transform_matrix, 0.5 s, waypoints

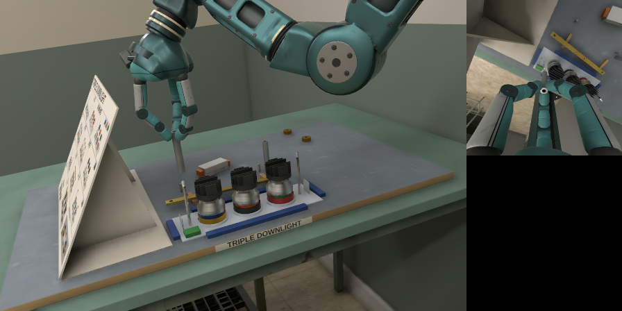R 350 385 1023, 0 0 -100, 16 -99 0, 7, tips 0 -11 152, 10 6 152, -11 6 152. Base. Camera -315 391 1219, 92 -14 -36, -19 -97 -11
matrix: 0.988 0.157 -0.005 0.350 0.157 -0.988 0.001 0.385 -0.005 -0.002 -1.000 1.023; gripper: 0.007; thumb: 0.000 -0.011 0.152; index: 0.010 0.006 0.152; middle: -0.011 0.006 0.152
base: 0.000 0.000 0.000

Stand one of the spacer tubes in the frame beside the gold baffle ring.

matrix: 0.987 0.161 -0.013 0.350 0.161 -0.987 0.014 0.386 -0.011 -0.016 -1.000 1.006; gripper: 0.000; thumb: 0.000 -0.001 0.146; index: -0.002 -0.001 0.144; middle: 0.001 -0.001 0.145
